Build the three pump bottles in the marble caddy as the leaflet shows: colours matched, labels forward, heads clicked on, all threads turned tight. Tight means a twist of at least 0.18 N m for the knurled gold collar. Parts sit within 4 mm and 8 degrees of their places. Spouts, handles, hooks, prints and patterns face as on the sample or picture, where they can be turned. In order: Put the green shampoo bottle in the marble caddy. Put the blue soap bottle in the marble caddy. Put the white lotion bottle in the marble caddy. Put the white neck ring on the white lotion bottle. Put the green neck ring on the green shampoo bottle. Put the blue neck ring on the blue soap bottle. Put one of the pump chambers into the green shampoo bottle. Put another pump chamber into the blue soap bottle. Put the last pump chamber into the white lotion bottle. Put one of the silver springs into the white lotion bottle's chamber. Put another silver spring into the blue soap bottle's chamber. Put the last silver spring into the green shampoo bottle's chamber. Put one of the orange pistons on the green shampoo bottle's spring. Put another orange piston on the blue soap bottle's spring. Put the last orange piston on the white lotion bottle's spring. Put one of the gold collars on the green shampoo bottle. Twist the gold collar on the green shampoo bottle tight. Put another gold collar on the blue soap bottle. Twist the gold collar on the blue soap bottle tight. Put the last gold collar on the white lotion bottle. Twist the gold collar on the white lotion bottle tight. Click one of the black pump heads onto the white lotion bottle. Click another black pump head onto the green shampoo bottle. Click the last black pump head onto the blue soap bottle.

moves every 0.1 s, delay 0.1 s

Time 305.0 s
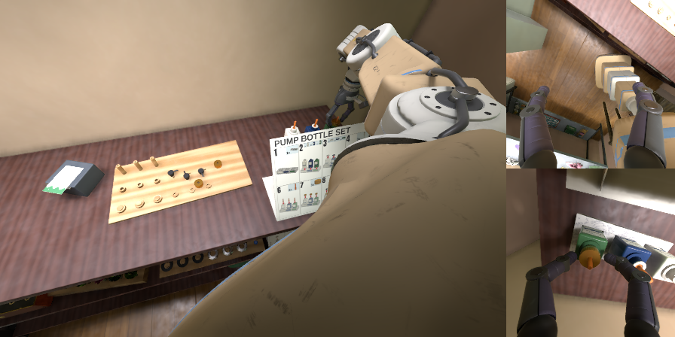C553 R587628407500600499413500451041t500470646i500529647e566544355 L385545231500600500567500574126t500575646i500426647e407477181 E452553

R499498498500446500500e498501500
R499498498501446500500e500500500
R500497498501446500500e500500500
R500497497500446500500e498501500
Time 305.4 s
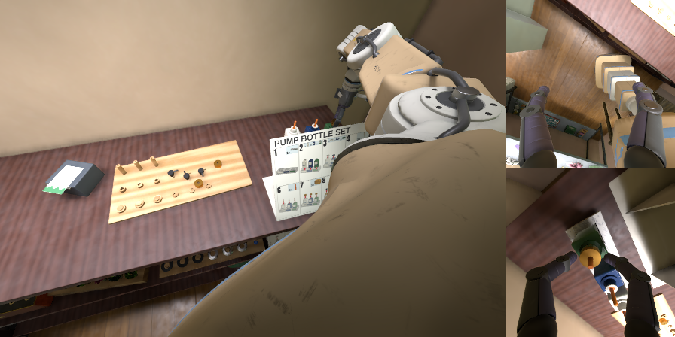C553 R587628407500600500474500403041t500470646i500529647e566544355 L385545231500600500567500574126t500575646i500426647e407477181 E452553

R500498497500446500500
R500498497500447500500e500500500
R500498497500447500500e497503501
R500498498500446500500e497503500
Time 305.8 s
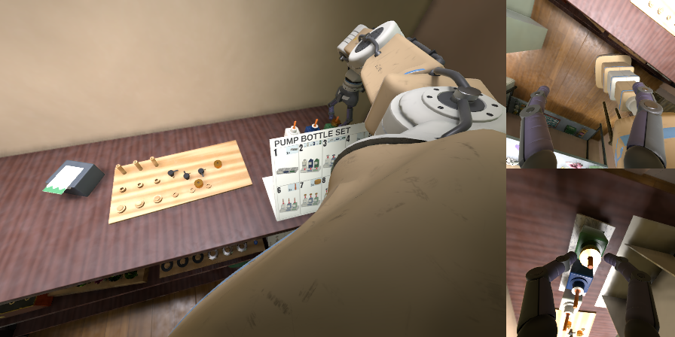C553 R587628407500600500552499415041t500470646i500529647e567543354 L385545231500600500567500574126t500575646i500426647e407477181 E452553

R499498498500447500500e498501500
R499498498500446500500
R500497497500449501500
R501497497500468501500
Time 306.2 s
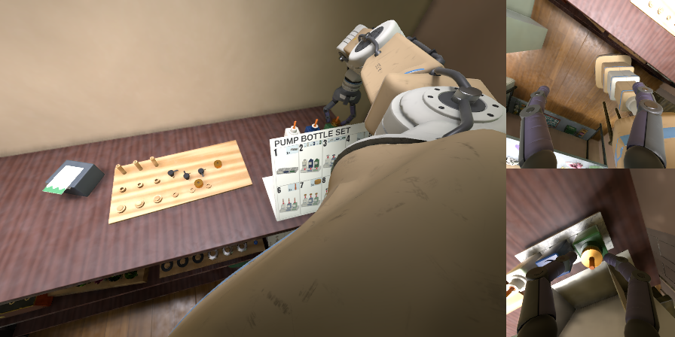C553 R587628407501600500598499478041t500470646i500529647e567543354 L385545231500600500567500574126t500575646i500426647e407477181 E452553

hold
hold
hold
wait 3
Rt500505500i500495500
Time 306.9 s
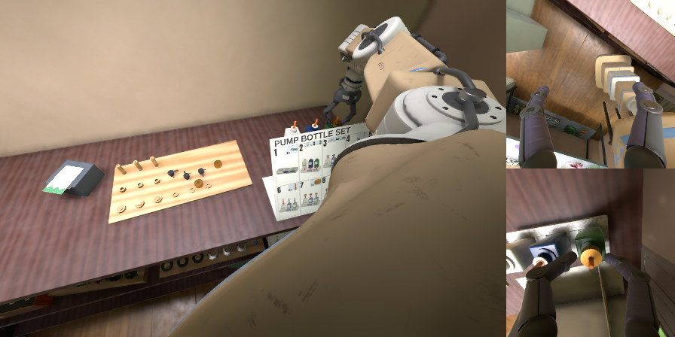C553 R587628407500600499600500496041t500470646i500529647e568541354 L385545231500600500567500574126t500575646i500426647e407477181 E452553

hold
R500498498t500505500i500495500
Rt500505500i500495500
Rt500505500i500495500
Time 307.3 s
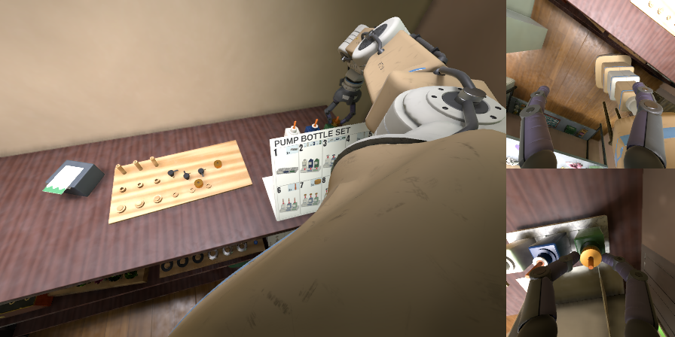C553 R587628407500600499600500496031t500476646i500524647e568541354 L385545231500600500567500574126t500575646i500426647e407477181 E452553

Rt500501500i500499500
Rt500505498i500492497
Rt500510496i500485494
Rt500514495i500480492
Ri500481493
hold
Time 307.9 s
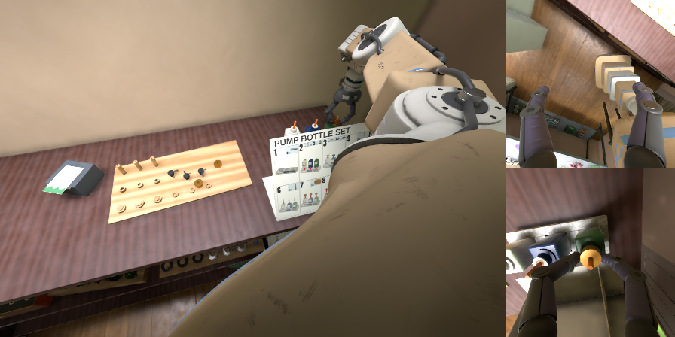C553 R587628407500600499600500496027t500478646i500522646e568542354 L385545231500600500567500574126t500575646i500426647e407477181 E452553

hold
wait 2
R500498498501512500500
R500498498501533499500
R500498497500548499500
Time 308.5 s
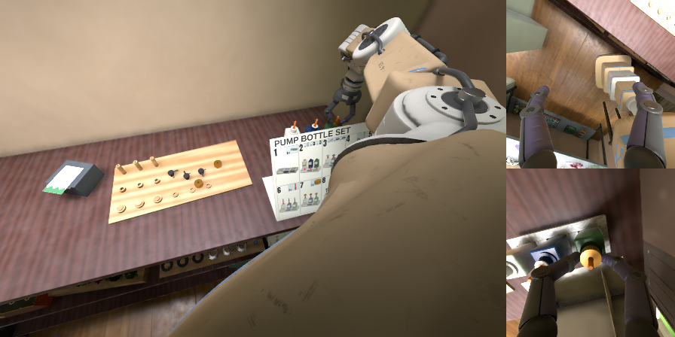C553 R587628407500600500598500482026t500478646i500522646e568542354 L385545231500600500567500574126t500575646i500426647e407477181 E452553

R499499497500553500500
R500499497500553500500
R500498497500553500500
R500498498500554500500
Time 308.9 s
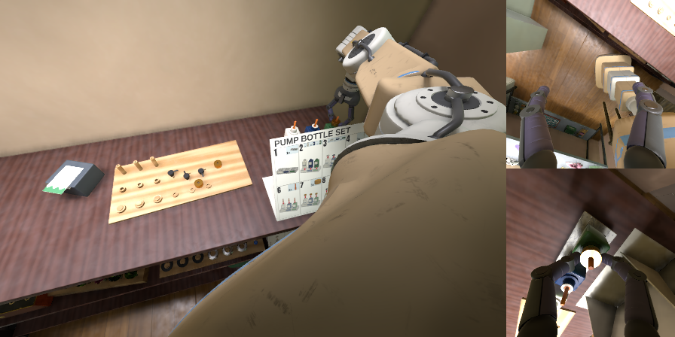C553 R587628407500600500556500417026t500478646i500522646e565546355 L385545231500600500567500574126t500575646i500426647e407477181 E452553

R499498498500553500500
R500498497500554500500e499501500
R500498497500554500500
R500498497500554500500
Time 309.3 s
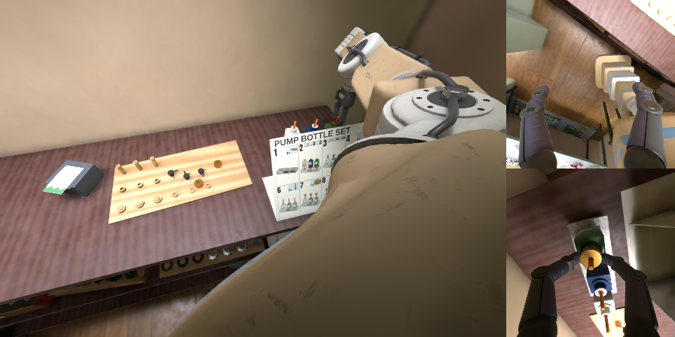C553 R587628407500600500480500402026t500478646i500522646e563548355 L385545231500600500567500574126t500575646i500426647e407477181 E452553

R500498497500553500500e500500500
R499498498500554500500
R499498498500554500500e500499500
R499498497500554500500
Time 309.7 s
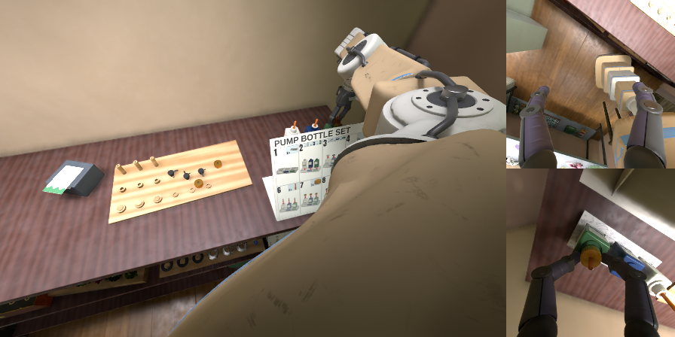C553 R587628407500600500416500446026t500478646i500522646e563548355 L385545231500600500567500574126t500575646i500426647e407477181 E452553

R500498497500554500500
R500498497500553500500
R500498497500553500500e503496500
R499498497500554500500
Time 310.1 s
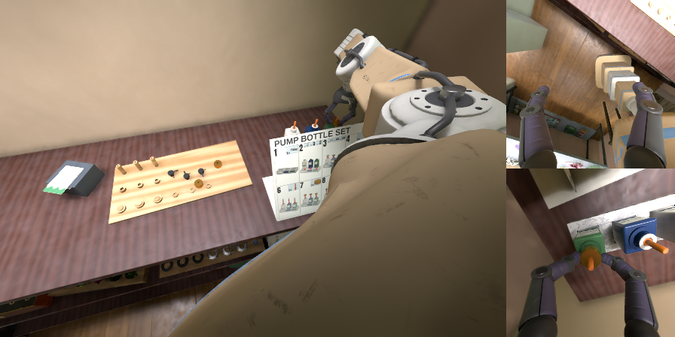C553 R587629407500600500403500523026t500478646i500522646e562549355 L385545231500600500567500574126t500575646i500426647e407477181 E452553

R500498498500554500500
R500498498500553500500e501499500
R500498498500554500500
R500498497500554500500
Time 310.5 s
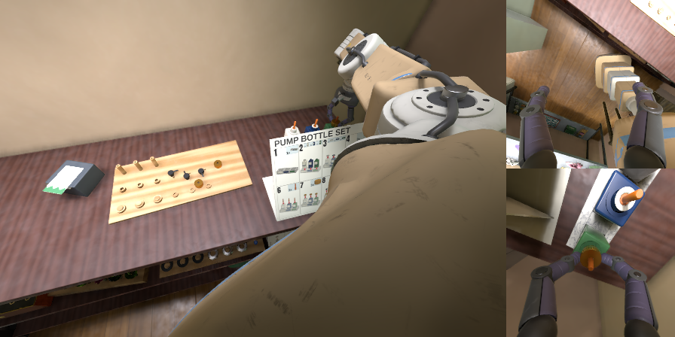C553 R587629407500600499449501586026t500478646i500522646e563548355 L385545231500600500567500574126t500575646i500426647e407477181 E452553

R500498497501555500500e501499500
R499498498501553500500
R500498498500553500500
R500498498500554500500e500499500
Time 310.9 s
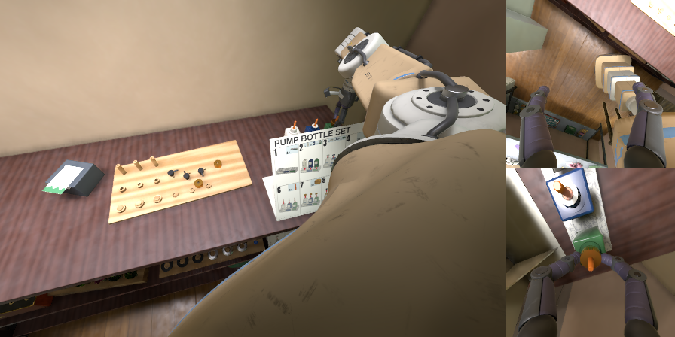C553 R587628407500600500527500596026t500478646i500522646e563548355 L385545231500600500567500574126t500575646i500426647e407477181 E452553

R499498498500555500500
R500498498500542500500
R500498497500519500500
hold
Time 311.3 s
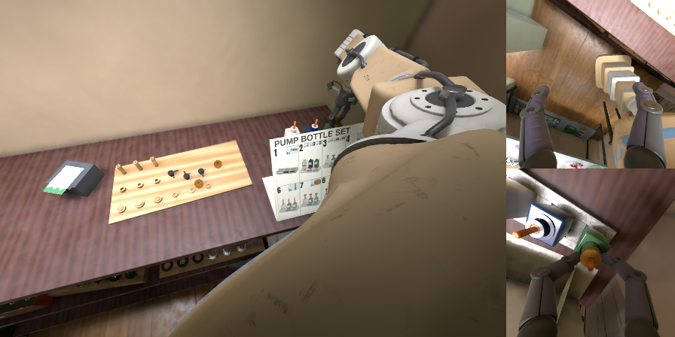C553 R587629407500600499581501558026t500478646i500522646e563549355 L385545231500600500567500574126t500575646i500426647e407477181 E452553

hold
hold
Rt500507498i500490498
R500498498501495500500t500499500i500499500
R500498498501477500500t500498500i500502500
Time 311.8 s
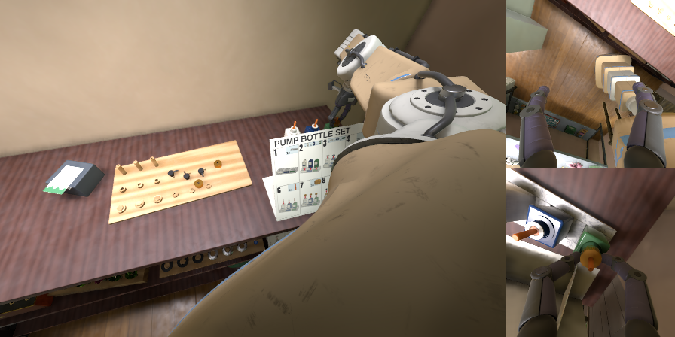C553 R587629407500600500581501559027t500478646i500522646e563549355 L385545231500600500567500574126t500575646i500426647e407477181 E452553

R499498498500459500500t500496500i500504500
R500498497500450500500t500494500i500506500e506492500
R500498497500447500500i500506500
R500498497500447500500i500503500
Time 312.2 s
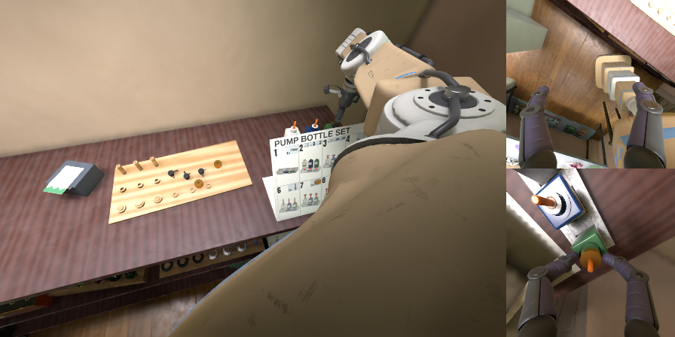C553 R587629407500600500533500594037t500473646i500527646e564547355 L385545231500600500567500574126t500575646i500426647e407477181 E452553

R500497497500446500500e502497500
R500497498500447500500e499500500
R499498498500446500500e498501500
R499498497500445501500e498502500
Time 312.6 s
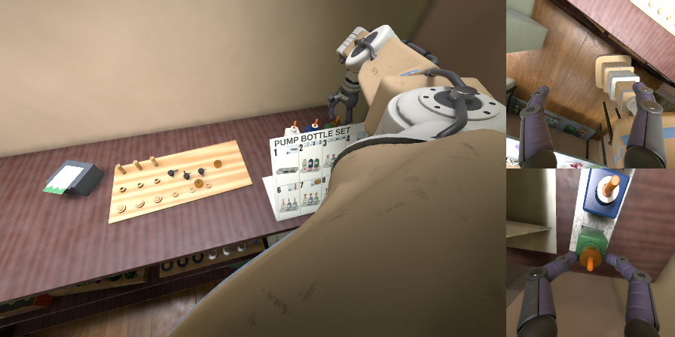C553 R587629407500600499454501589041t500471646i500529646e566545355 L385545231500600500567500574126t500575646i500426647e407477181 E452553

R500498497500447501500e498503500
R500498498501447500500e499501500
R500498497501447500500e499501500
R500498497500447500500
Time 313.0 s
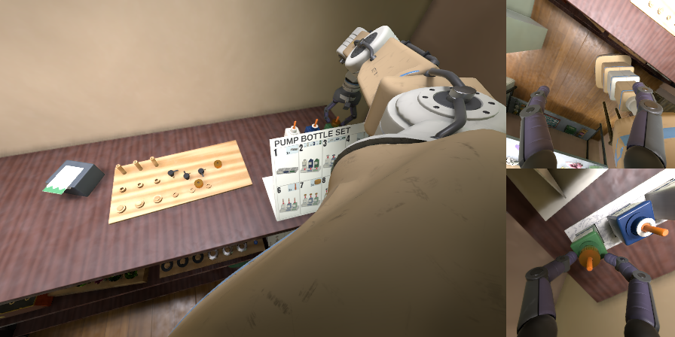C553 R587629407500600500404500528041t500471646i500529646e566545354 L385545231500600500567500574126t500575646i500426647e407477181 E452553

R499498498500446500500e498501500
R499498498500446500500e497502501
R500498497500446500500e498501501
R500498497500446500500e499500500
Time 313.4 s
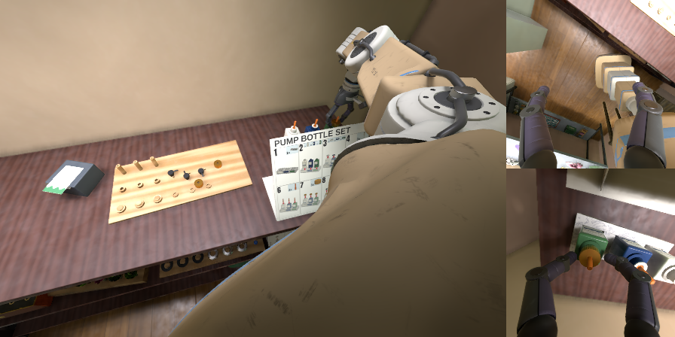C553 R587629407500600499413499450041t500471646i500529646e566545355 L385545231500600500567500574126t500575646i500426647e407477181 E452553

R500497498501447500500e498502499
R500498498501445500500
R500498497500445500500e498502500
R499498497500446500500
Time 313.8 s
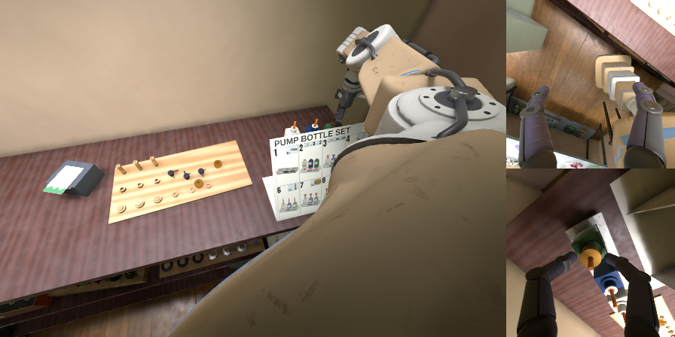C553 R587629407500600500476500403041t500471646i500529646e566544355 L385545231500600500567500574126t500575646i500426647e407477181 E452553

R499498498500447500500e499500500
R500497498500447500500e498501500
R500498497500446500500e499501500
R500498497501446501500e500501501
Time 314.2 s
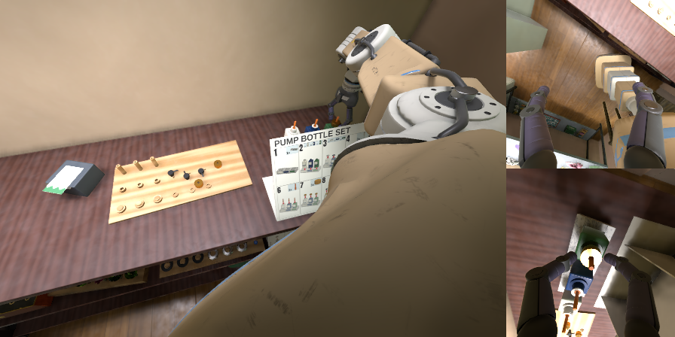C553 R587628407501600499553499415041t500471646i500529646e566544355 L385545231500600500567500574126t500575646i500426647e407477181 E452553

R500498498501445501500
R500498498500445500500
R500498497500451500500
R500498497500470500500
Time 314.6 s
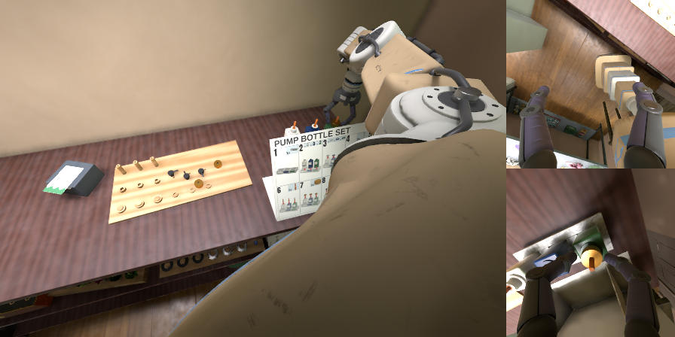C553 R587629407500600500598500480041t500471646i500529646e567543354 L385545231500600500567500574126t500575646i500426647e407477181 E452553

R500498498500489500500
hold
hold
hold
hold
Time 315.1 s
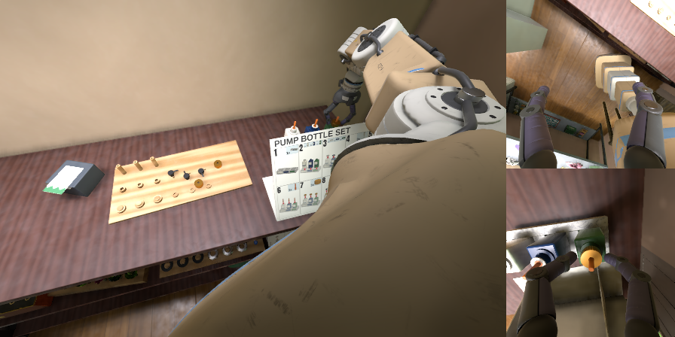C553 R587629407500600499600500498041t500471646i500529646e568542354 L385545231500600500567500574126t500575646i500426647e407477181 E452553

hold
Rt500505500i500495500
R500498497
Rt500505500
Rt500505500i500495500
Rt500505500i500495500
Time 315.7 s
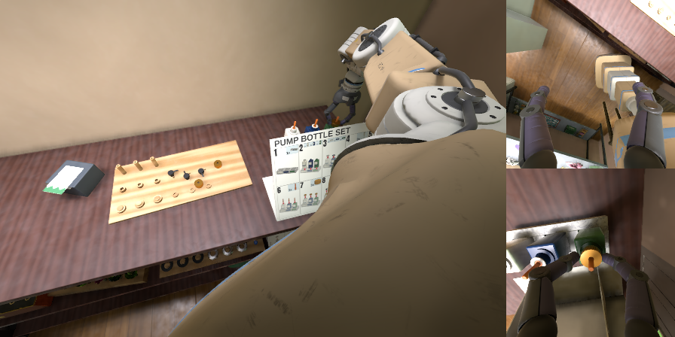C553 R587629407500600499600500498033t500475646i500525646e568542354 L385545231500600500567500574126t500575646i500426647e407477181 E452553

Rt500505500i500500501
Rt500504499i500494498
Rt500508497i500486495
Rt500512495i500479492
hold
R500497498501512500500t500513495i500480493
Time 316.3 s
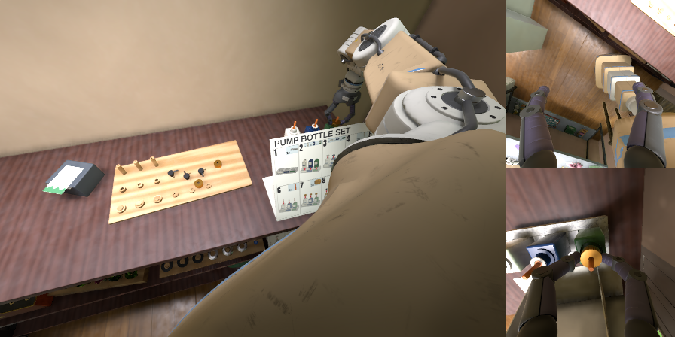C553 R587629407500600499600500498027t500479646i500523646e568542354 L385545231500600500567500574126t500575646i500426647e407477181 E452553

R500497497501533500500
R500498497500549500500t500511497i500483495
R500499497500554500500t500506498i500489497
R499499498500554500500t500508497i500487496
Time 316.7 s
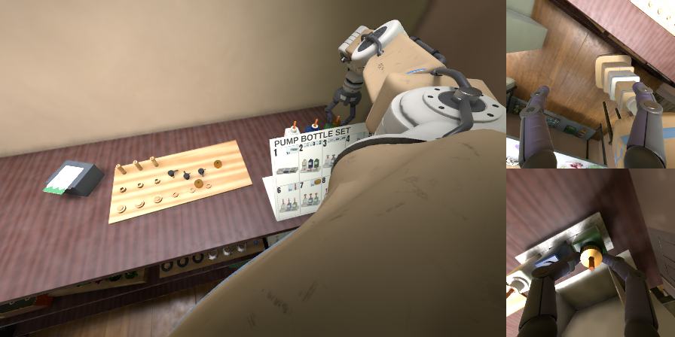C553 R587629407500600500590500457027t500479646i500523646e567543354 L385545231500600500567500574126t500575646i500426647e407477181 E452553

R500498498500552500500t500510497i500485495
R500498497500553499500t500511496i500483494
R500498497500553500500t500513496i500481494
R500498497500553500500i500480493
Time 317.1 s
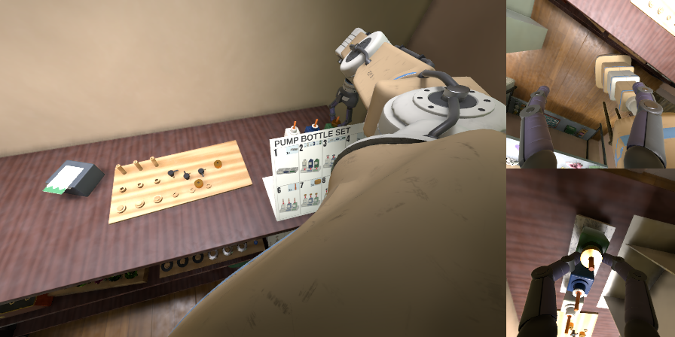C553 R587629407500600500531500405027t500479646i500523646e563548355 L385545231500600500567500574126t500575646i500426647e407477181 E452553

R500498497500554500500e499501500
R499498498500554500500t500513495
R499498498500553500500
R500498497500554500500e501499500
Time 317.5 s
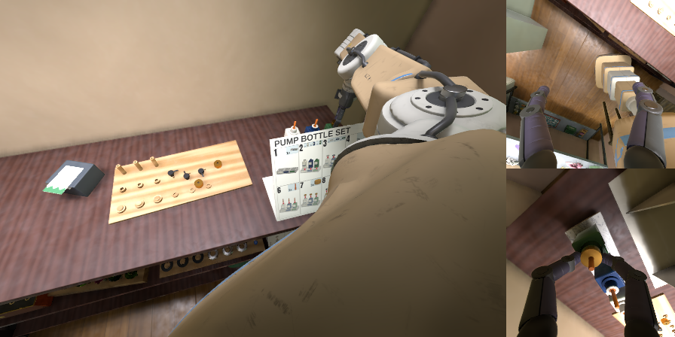C553 R587629407500600500454500411026t500479646i500522646e563549355 L385545231500600500567500574126t500575646i500426647e407477181 E452553

R500498497500554500500
R500498497500553500500
R500498497500553500500e500500500
R499498498500553500500
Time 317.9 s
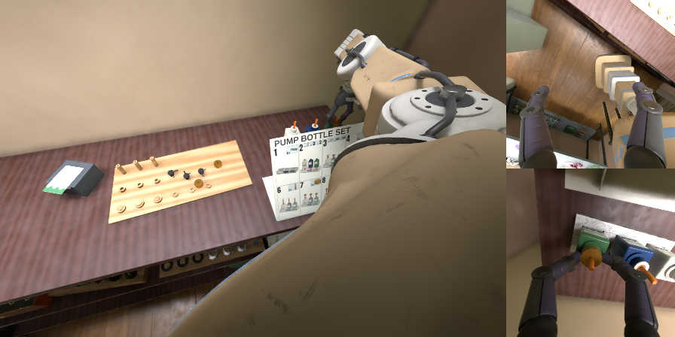C553 R587629407500600499404500472026t500479646i500522646e562549355 L385545231500600500567500574126t500575646i500426647e407477181 E452553

R499498498500553500500
R500498497500553500500e502497500
R500498497500553500500
R500498497500553500500
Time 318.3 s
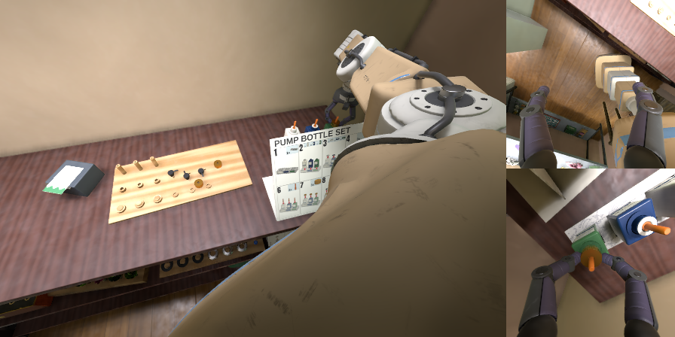C553 R587629407500600499413500550026t500479646i500522646e563549355 L385545231500600500567500574126t500575646i500426647e407477181 E452553

R500498498500553500500e501499500
R499498498500554500500
R499498498500554500500
R500498498500555500500e500499501
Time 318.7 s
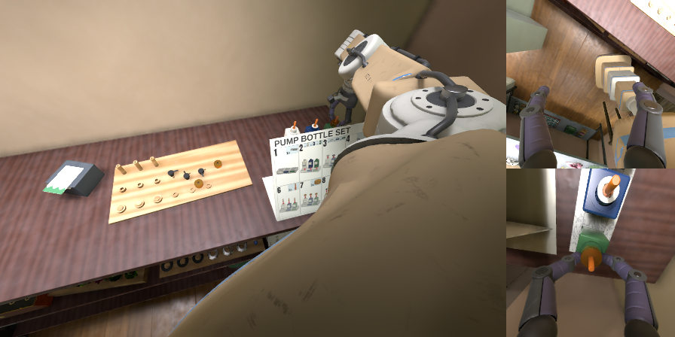C553 R587629407500600499474501597026t500479646i500522646e563549355 L385545231500600500567500574126t500575646i500426647e407477181 E452553

R500498498500554500500
R500499497501554499500
R500499497501554499500e498501500
R500498498500541500500e503496500
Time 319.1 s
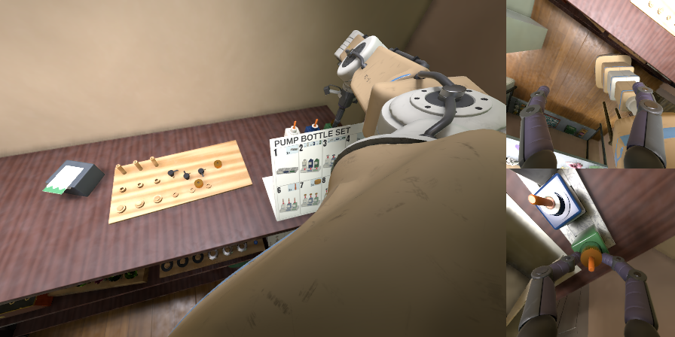C553 R587629407500600500552500585026t500479646i500522646e562549355 L385545231500600500567500574126t500575646i500426647e407477181 E452553

R500498498500520500500
Rt500511497i500483495
Rt500506498i500489497
Rt500505499i500491498
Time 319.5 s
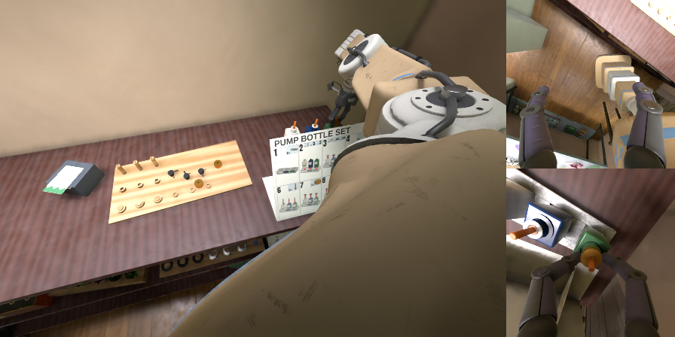C553 R587629407500600500580500560026t500479646i500522646e563548355 L385545231500600500567500574126t500575646i500426647e407477181 E452553

R500498498500499500500t500503499i500495499
R500498498500498500500t500501500i500499500
R499498497500487500500t500499500i500502500
R500498497500468500500t500497500i500504500
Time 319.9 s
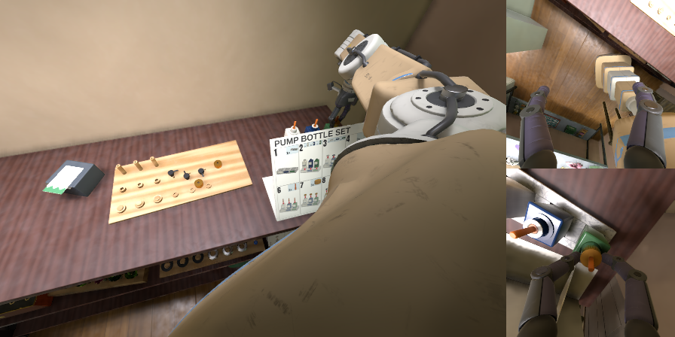C553 R587629407500600500578500563029t500477646i500523647e563548355 L385545231500600500567500574126t500575646i500426647e407477181 E452553

R500498498500454501500t500493500i500506500
R500498497500449501500t500493500
R499498497501449500500t500496500i500503500
R500498497501447500500e500500500
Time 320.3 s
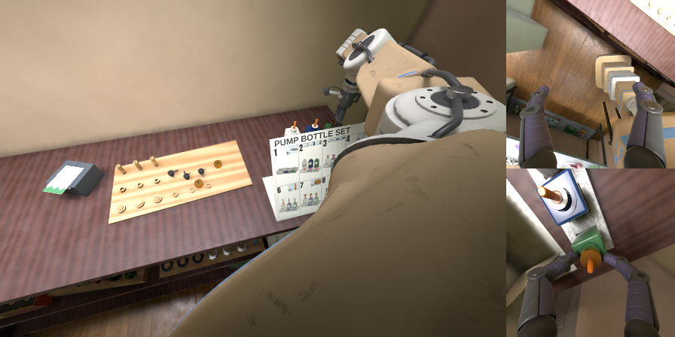C553 R587629407500600499522501598041t500471646i500529647e565546354 L385545231500600500567500574126t500575646i500426647e407477181 E452553

R500498498500447500500
R499498498500447500500e496503501
R499497498500446500500
R500498497500447500500e498502500
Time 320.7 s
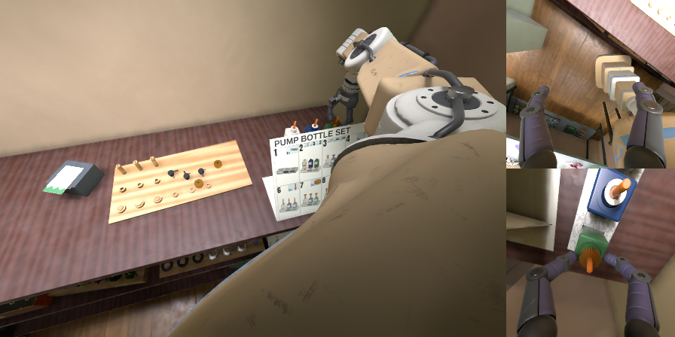C553 R587629407500600500446500584042t500470646i500529647e566546354 L385545231500600500567500574126t500575646i500426647e407477181 E452553

R500498497500447500500e497504499
R499498497500447500500
R500498497500448500500e500500499
R500498497500448500500
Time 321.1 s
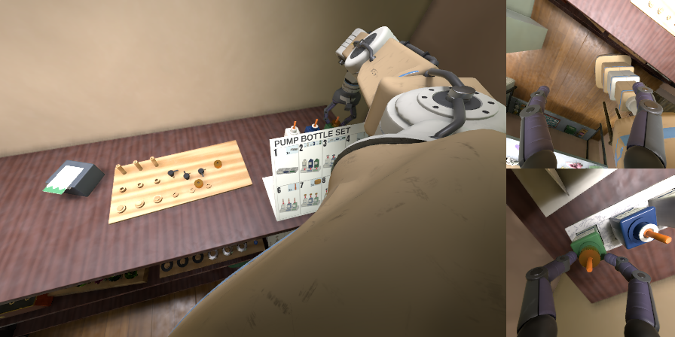C553 R587629407500600499402500521042t500470646i500529647e566545354 L385545231500600500567500574126t500575646i500426647e407477181 E452553

R499498498500447500500e497502500
R500497498500448500500e497503499
R500498497500447500500e498502500
R500498497500447500500e499501500
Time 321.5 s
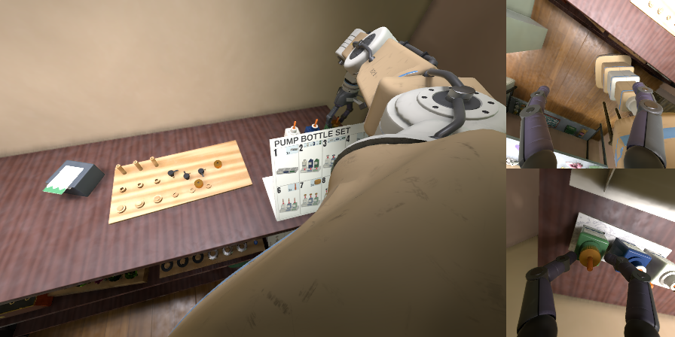C553 R587629407500600499417500444042t500470646i500529647e565545355 L385545231500600500567500574126t500575646i500426647e407477181 E452553

R500498498500448500500
R500498498500448500500e499500500
R500497497500459501500
R499498497500480501500
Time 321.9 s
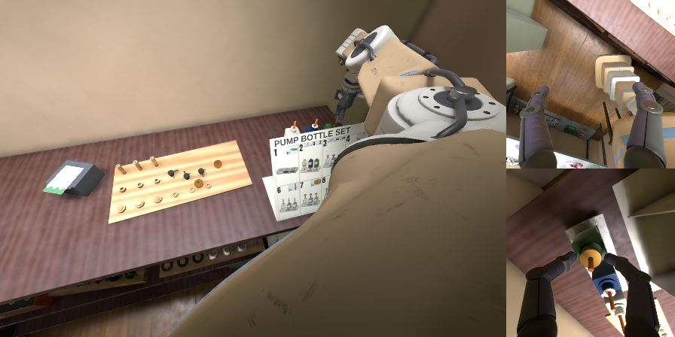C553 R587629407501600499478499402042t500470646i500529647e566545355 L385545231500600500567500574126t500575646i500426647e407477181 E452553

R500498498501495500500
hold
hold
hold
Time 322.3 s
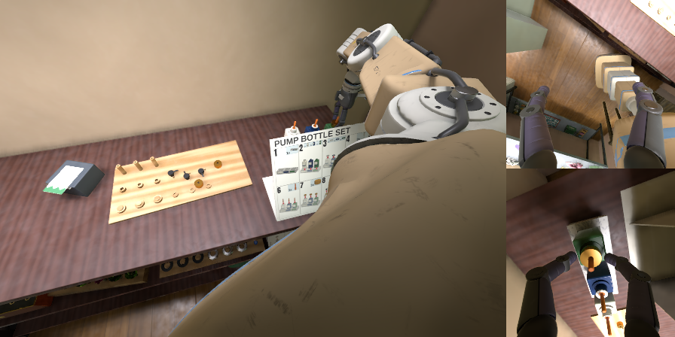C553 R587629407500600500488500401042t500470646i500529647e567544354 L385545231500600500567500574126t500575646i500426647e407477181 E452553

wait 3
Rt500506500i500495500
hold
Rt500506500i500495500
Rt500506500i500495500
Rt500506500i500495500
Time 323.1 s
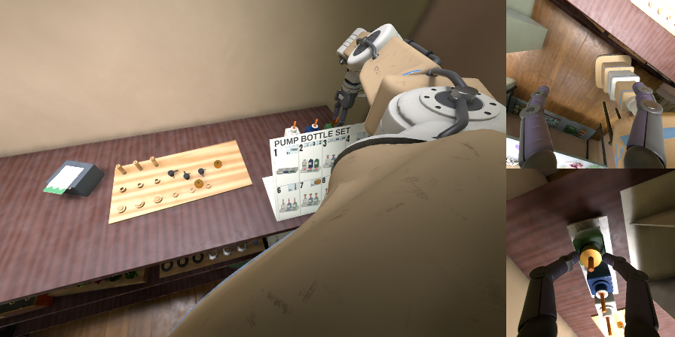C553 R587629407500600500488500401032t500476646i500525647e567544354 L385545231500600500567500574126t500575646i500426647e407477181 E452553

Rt500501500i500498500
Rt500515494i500477491
Rt500529485i500458477
Rt500538477i500448463
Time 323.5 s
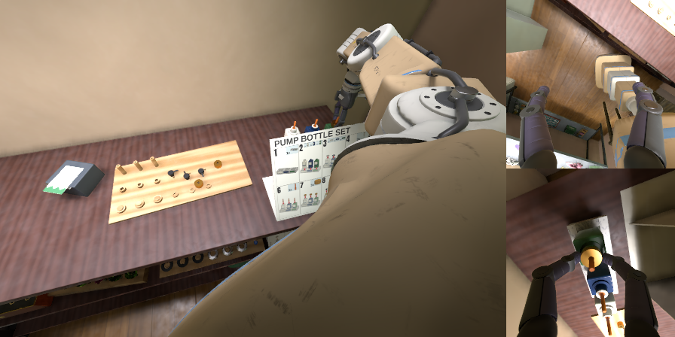C553 R587629407500600500488500401026t500479646i500522646e567544354 L385545231500600500567500574126t500575646i500426647e407477181 E452553

Ri500449464
R500498497500511500500t500532483i500453471
R500498497500531500500t500526488i500459478
R499498497500545500500t500520492i500467485
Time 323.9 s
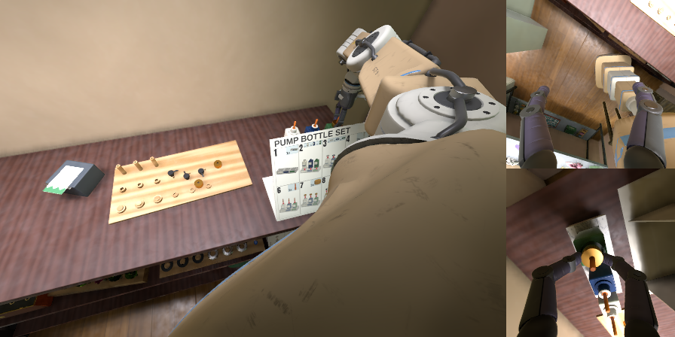C553 R587630407500600500475500403024t500481645i500522646e566545354 L385545231500600500567500574126t500575646i500426647e407477181 E452553

R499498497500549500500t500516494i500472488
R500498497500550500500t500519492i500469486
R500498497500549500500t500523490i500464483
R500498497500550500500t500527487i500460478e499502500
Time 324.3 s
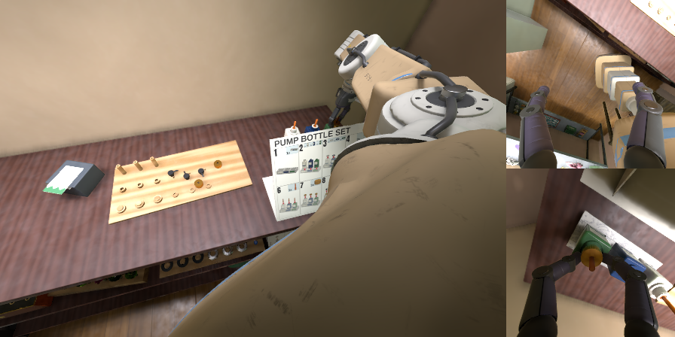C553 R587630407500600499417500445025t500480645i500522646e563548354 L385545231500600500567500574126t500575646i500426647e407477180 E452553

R499498497500549500500t500531484i500455473
R499498497500550500500t500534481i500452468
R499498497500550500500t500536478i500448463e501498500
R499498497500543500500t500533482i500452469
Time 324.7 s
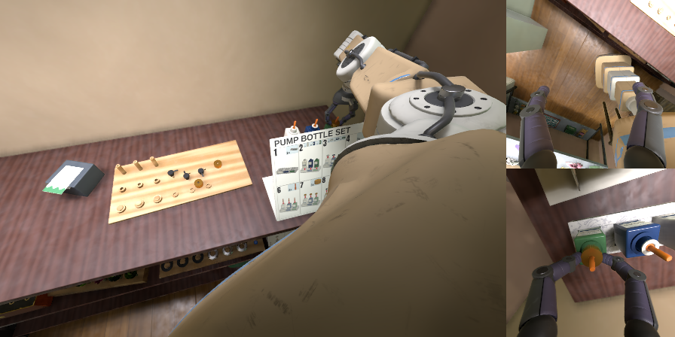C553 R587630407500600499401500516024t500481645i500522646e562549354 L385545231500600500567500574126t500575646i500426647e407477181 E452553

R500497497500527500500t500536479i500448464
R500497498500518500500t500531484i500453471
R500498498500515500500t500525488i500459478
R499498497501514500500t500520492i500467485
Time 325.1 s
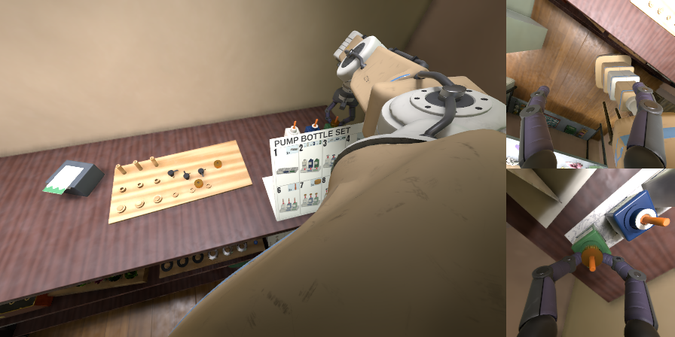C553 R587630407500600499416501554024t500481645i500522646e563549355 L385545231500600500567500574126t500575646i500426647e407477181 E452553

R499498497501514500500t500516494i500472488
R500498498500514500500
R500498498500514501500
R500498497500515501500
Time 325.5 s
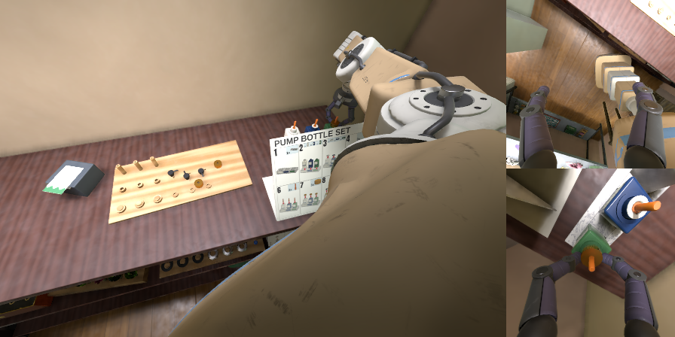C553 R587630407501600499429501570025t500480646i500522646e562550355 L385545231500600500567500574126t500575646i500426647e407477181 E452553

R500498498501515500500e504494500
R499498498501514500500
R499497498500514500500
R500498498500515500500
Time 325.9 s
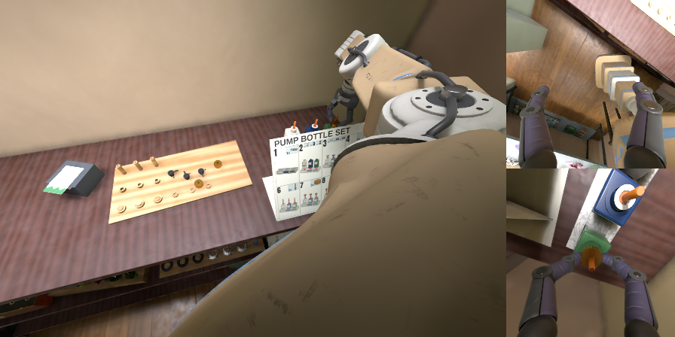C553 R587630407500600499446500584025t500480646i500522646e563548355 L385545231500600500567500574126t500575646i500426647e407477181 E452553

R500498498500515500500
R500498498501514500500t500522491i500467485
R500498498501514500500t500526488i500462480
R500498498500515500500t500529486i500458476
